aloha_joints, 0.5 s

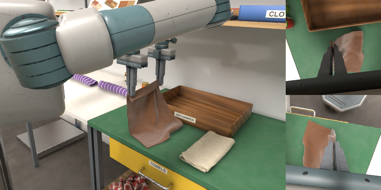R joints 104 2 -101 112 99 -75 85, 427 100 203, -1 0 -100, -37 93 0, 4. L joints 90 36 -88 100 90 -92 -94, 619 175 205, 1 0 -100, 37 -93 0, 6. Torso joints 714. Base. Camera 40 -682 529, 46 81 -36, 87 -48 3
[1.573, 0.621, -1.528, 1.747, 1.568, -1.613, -1.641, 0.04, 1.808, 0.035, -1.766, 1.947, 1.736, -1.314, 1.489, 0.03, 0.714, 0.000, 0.000, 0.000]

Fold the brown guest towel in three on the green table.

[1.496, 0.745, -1.557, 1.830, 1.497, -1.552, -1.681, 0.04, 1.727, -0.104, -1.815, 1.868, 1.653, -1.271, 1.563, 0.03, 0.715, 0.000, 0.000, 0.000]
